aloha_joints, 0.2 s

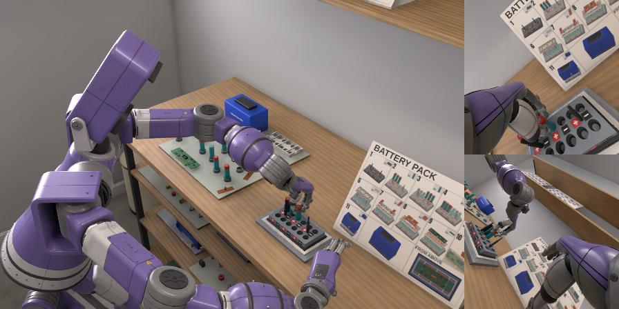R joints 110 54 -108 63 17 47 51, 657 -246 151, 56 48 -68, 21 71 68, 96, tips 15 -12 123, 21 106 124, 4 106 125, -13 107 122. L joints 108 14 -91 73 48 -90 91, 628 65 79, -5 6 -100, -85 -53 2, 11, tips 15 -32 124, 24 -58 125, 7 -58 125, -10 -43 56. Torso joints 439. Base. Camera 367 -1087 1105, 4 82 -57, 100 -8 -3
[1.883, 0.250, -1.588, 1.272, 0.840, -1.578, 1.588, 0.11, 0.015, -0.032, 0.124, 0.024, -0.058, 0.125, 0.007, -0.058, 0.125, -0.010, -0.043, 0.056, 1.926, 0.946, -1.890, 1.101, 0.302, 0.820, 0.889, 1.00, 0.015, -0.012, 0.123, 0.021, 0.106, 0.124, 0.004, 0.106, 0.125, -0.013, 0.107, 0.122, 0.439, 0.000, 0.000, 0.000]

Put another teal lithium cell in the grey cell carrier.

[1.882, 0.250, -1.588, 1.272, 0.838, -1.576, 1.589, 0.00, 0.015, -0.043, 0.121, 0.023, -0.055, 0.125, 0.006, -0.050, 0.121, -0.010, -0.043, 0.056, 1.925, 0.946, -1.890, 1.101, 0.303, 0.820, 0.889, 1.00, 0.015, -0.012, 0.123, 0.021, 0.106, 0.124, 0.004, 0.106, 0.125, -0.013, 0.107, 0.122, 0.439, 0.000, 0.000, 0.000]
